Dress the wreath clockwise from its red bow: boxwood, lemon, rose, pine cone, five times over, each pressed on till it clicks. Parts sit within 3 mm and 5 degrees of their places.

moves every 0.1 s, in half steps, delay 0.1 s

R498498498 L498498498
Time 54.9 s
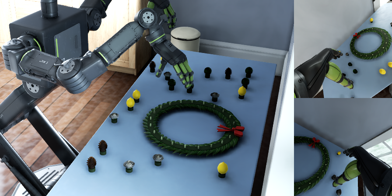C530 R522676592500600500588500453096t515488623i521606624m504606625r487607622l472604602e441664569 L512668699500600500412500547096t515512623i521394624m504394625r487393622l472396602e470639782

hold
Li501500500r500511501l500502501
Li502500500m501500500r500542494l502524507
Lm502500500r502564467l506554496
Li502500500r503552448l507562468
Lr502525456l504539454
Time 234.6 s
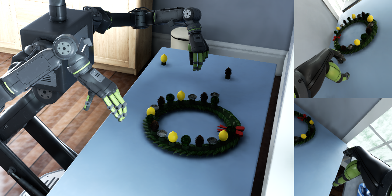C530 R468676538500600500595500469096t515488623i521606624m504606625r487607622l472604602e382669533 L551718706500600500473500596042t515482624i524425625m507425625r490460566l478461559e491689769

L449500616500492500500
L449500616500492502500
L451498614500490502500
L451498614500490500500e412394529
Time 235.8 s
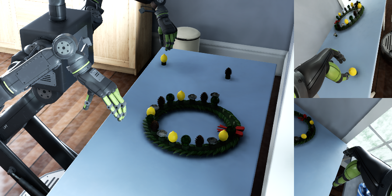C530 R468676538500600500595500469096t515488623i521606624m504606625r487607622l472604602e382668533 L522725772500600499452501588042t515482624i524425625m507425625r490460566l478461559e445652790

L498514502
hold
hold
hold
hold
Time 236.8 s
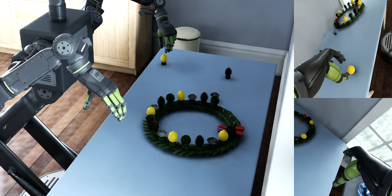C530 R468676538500600500595500469096t515488623i521606624m504606625r487607622l472604602e382668533 L522728772500600500451500587042t515482624i524425625m507425625r490460566l478461559e445652790

hold
L498514502
L498532504t500499500m500501500
L500542502t500493499i500503500m500504499
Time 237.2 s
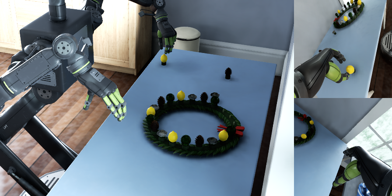C530 R468676538500600500595500469096t515488623i521606624m504606625r487607622l472604602e382668533 L522730773500600500451500587041t515482624i524425625m507425625r490460566l478461559e445653790

L500544500t500495500i500504500m500505500
L500536500t500496500i500505500m500505500
L500520500t500497500i500505500m500504500
L500508498t500497500i500505500m500505500
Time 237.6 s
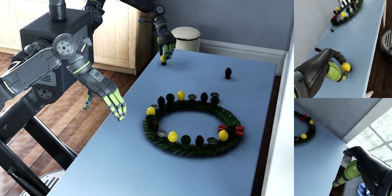C530 R468676538500600500595500469096t515488623i521606624m504606625r487607622l472604602e382668533 L522739773500600500451500587031t515477624i524429625m507431625r490460566l478461559e448656791

Lt500497500i500505500m500505500
Lt499500500i500501500m499500500
Lt501489497i499504498m500504498r500500499l501499499
Lt502478493i499509497m499508496r500500497l501499497
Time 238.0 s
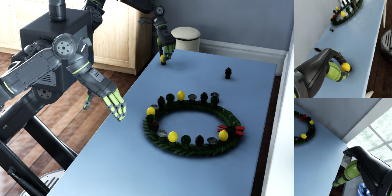C530 R468676538500600500595500469096t515488623i521606624m504606625r487607622l472604602e382668533 L522739773500600500451500587029t515476624i524433626m506433625r490460566l478461559e448656791

Lt503472491i498513496m500512495
Lr500500497
L502496500i498514496m500513495r500500497l500500498
L502488500l500500498
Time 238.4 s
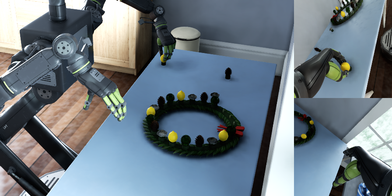C530 R468676538500600500595500469096t515488623i521606624m504606625r487607622l472604602e382668533 L522739773500600500452500587025t515473624i523433625m506433625r490460562l479460556e448656791

L500476500r500500497l500499498
L500466498r500500497l500499498
L500462498
L500474500r500499497l500499498
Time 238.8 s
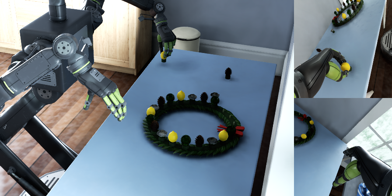C530 R468676538500600500595500469096t515488623i521606624m504606625r487607622l472604602e382668533 L522734773500600500451500587025t515473624i523433625m506434625r490460559l478459554e447655791

hold
hold
Lr499499499l500499499
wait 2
Le492516504
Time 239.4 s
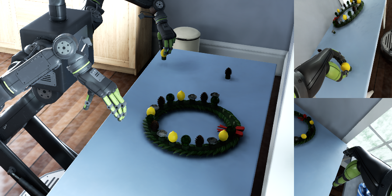C530 R468676538500600500595500469096t515488623i521606624m504606625r487607622l472604602e382668533 L522732773500600500451500587025t515473624i523433625m506434625r490458556l478458551e446654791

hold
Le490520504
Le490526506
L502488498500496500500
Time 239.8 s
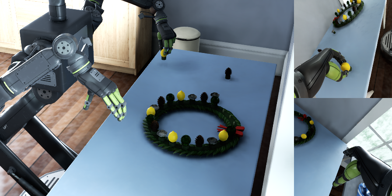C530 R468676538500600500595500469096t515488623i521606624m504606625r487607622l472604602e382669533 L522732773500600500451500587025t515473624i523433625m506434625r490458556l478458551e444657791

L502466496500490500500e480502502
L504448486500484500500
L514434468500478500500
L524436444502474502500
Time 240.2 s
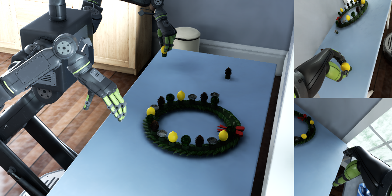C530 R468676538500600500595500469096t515488623i521606624m504606625r487607622l472604602e382668533 L523726772500600500445501584025t515473624i523433625m506434625r490458556l478458551e440659792

L539452416502474502500
L549470396500474500500
L553486388500474500500
L553496388500472502500
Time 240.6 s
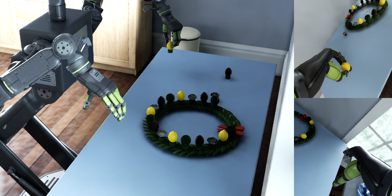C530 R468676538500600500595500469096t515488623i521606624m504606625r487607622l472604602e382668533 L531715755500600501430500571025t515473624i523433625m506434625r490458556l478458551e444656791

L553500388500472500500
L553500388500474500500
L555498388500474500500
L555498390500472498500
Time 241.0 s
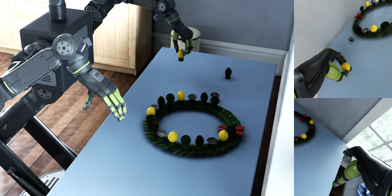C530 R468676538500600500595500469096t515488623i521606624m504606625r487607622l472604602e382668533 L542715729499600501418499557025t515473624i523433625m506434625r490458556l478458551e463667789

L555496390500472498500
L555496388500472498500
L555498386500474498500
L553498386500474500500
